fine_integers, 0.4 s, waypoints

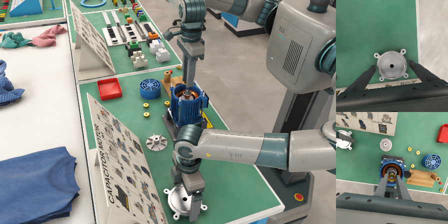R 541 0 1043, 0 0 -100, 0 -100 0, 29. L 672 335 846, 1 0 -100, 0 100 0, 123. Base. Camera 878 769 1621, -24 -71 -66, -95 32 0
54150,49,104277,31397,47,71,2918,67197,33541,84583,-68,31358,-6,12342,0,0,0

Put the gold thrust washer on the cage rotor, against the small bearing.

54128,70,101567,31408,51,59,2601,67197,33531,84588,-67,31357,8,12342,-7,16,1
